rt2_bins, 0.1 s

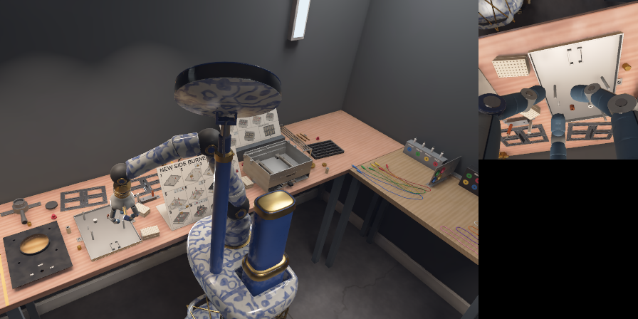R 255 397 171, 21 0 -98, 63 76 14, 34, tips 0 -25 146, 22 12 147, -22 13 146. Base. Camera -833 650 1202, 67 -48 -57, -54 -84 8

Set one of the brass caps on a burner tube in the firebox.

0 131 135 125 128 130 124 199 128 129 128 126 127 128 130 127 128 128 128 128
